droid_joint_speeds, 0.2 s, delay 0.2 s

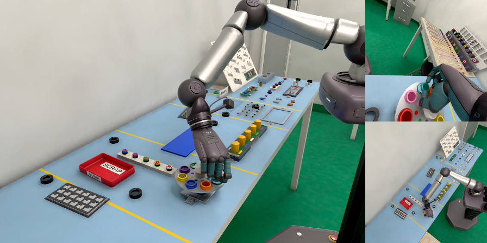R joints 7 77 54 80 -20 50 -92, 457 314 67, -2 2 -100, -58 81 3, 11, tips 17 28 107, 18 64 108, 7 44 67, -10 42 60, -21 41 54. Torso joints 759. Base. Camera 420 962 517, 18 -90 -41, -98 -19 0

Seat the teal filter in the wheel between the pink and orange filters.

[-0.01, 0.03, -0.01, -0.01, -0.01, -0.01, -0.01, 1.00, 0.000, 0.010, -0.005, 0.004, -0.005, -0.004, 0.000, 0.002, -0.014, 0.000, 0.005, -0.011, -0.003, 0.005, -0.006, 0.000, 0.000, 0.000, 0.00]
